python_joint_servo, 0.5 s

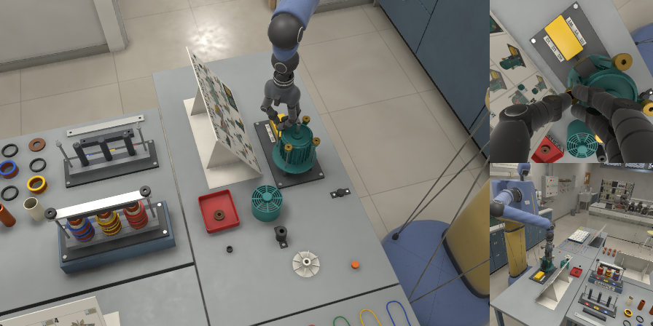R joints 95 57 -114 109 -71 -4 0, 676 -392 202, -1 0 -100, -78 63 0, 0, tips 0 -11 176, 15 10 178, -15 10 178. Torso joints 890. Base. Camera 1033 484 1357, -15 -54 -83, -96 27 0
arm.servo_j([1.656, 0.991, -1.988, 1.908, -1.233, -0.070, 0.006])
arm.gripper.move(0.000)
arm.move_thumb(0.000, -0.011, 0.176)
arm.move_index(0.015, 0.010, 0.178)
arm.move_middle(-0.015, 0.010, 0.178)
torso.move(0.890)
base.move(0.000, 0.000, 0.000)

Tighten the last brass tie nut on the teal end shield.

arm.servo_j([1.582, 1.003, -1.897, 1.897, -1.274, -0.095, 0.972])
arm.move_thumb(0.000, -0.001, 0.171)
arm.move_index(0.015, 0.002, 0.174)
arm.move_middle(-0.015, 0.002, 0.174)
torso.move(0.895)
